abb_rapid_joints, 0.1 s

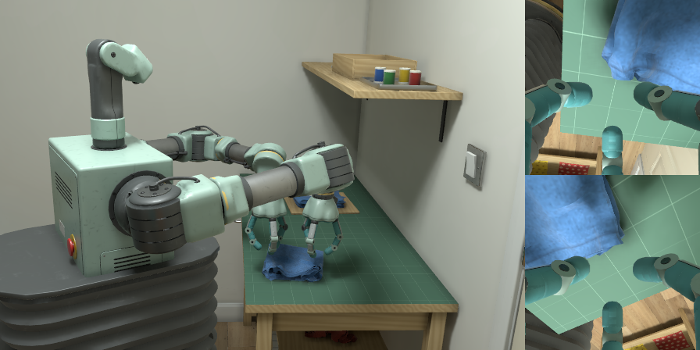R joints 99 4 -111 65 -100 93 -60, 567 0 96, -5 -2 -100, 0 -100 2, 40, tips 0 -29 145, 23 14 145, -24 14 144. L joints 86 28 -88 107 -127 108 57, 462 81 96, -1 -5 -100, 98 21 -2, 38, tips 0 27 145, 23 -13 145, -24 -14 144. Torso joints 308. Base. Camera -249 -1009 672, 51 81 -28, 85 -52 3
T_ROB_R: MoveAbsJ [98.5,3.6,-110.7,65.2,-99.5,92.9,-60.3], vmax, fine, tool0;
T_ROB_R: g_MoveTo 39.7;
T_ROB_R: Set_thumb [0.0,-28.7,144.8];
T_ROB_R: Set_index [23.3,13.5,144.5];
T_ROB_R: Set_middle [-24.2,14.0,144.4];
T_ROB_L: MoveAbsJ [85.9,27.6,-87.7,106.9,-127.0,107.7,56.7], vmax, fine, tool0;
T_ROB_L: g_MoveTo 38.2;
T_ROB_L: Set_thumb [0.0,27.5,144.9];
T_ROB_L: Set_index [23.0,-13.3,144.7];
T_ROB_L: Set_middle [-23.6,-13.7,144.3];
Set_torso [307.7];
Set_base [0.0,0.0,0.0];

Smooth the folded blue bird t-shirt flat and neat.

T_ROB_R: MoveAbsJ [96.7,4.5,-107.2,64.1,-98.6,87.6,-68.1], vmax, fine, tool0;
T_ROB_R: g_MoveTo 39.4;
T_ROB_R: Set_thumb [0.0,-27.7,145.6];
T_ROB_R: Set_index [21.9,12.8,144.9];
T_ROB_R: Set_middle [-22.3,12.8,144.7];
T_ROB_L: MoveAbsJ [89.1,27.5,-92.0,108.2,-131.5,106.9,52.0], vmax, fine, tool0;
T_ROB_L: g_MoveTo 40.2;
T_ROB_L: Set_thumb [0.0,27.6,145.7];
T_ROB_L: Set_index [21.2,-12.7,145.1];
T_ROB_L: Set_middle [-22.7,-13.0,144.7];
Set_base [0.0,-0.1,0.0];
